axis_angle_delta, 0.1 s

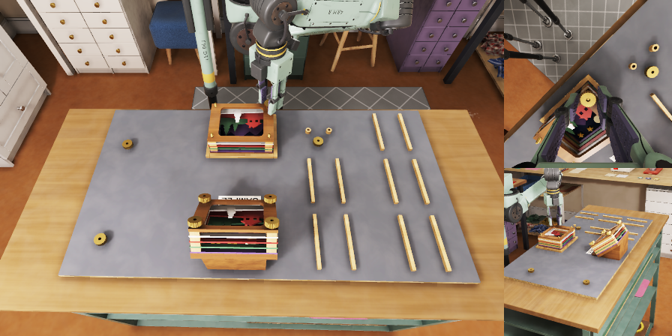R 474 -10 956, 0 0 -100, 84 54 0, 32. Base. Camera 997 -160 1508, -52 10 -85, 22 98 -2

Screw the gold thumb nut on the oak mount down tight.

position: 0.0 0.0 0.0; rotation: 0.00 0.00 1.00 12.0
base: 0.0 0.0 0.0
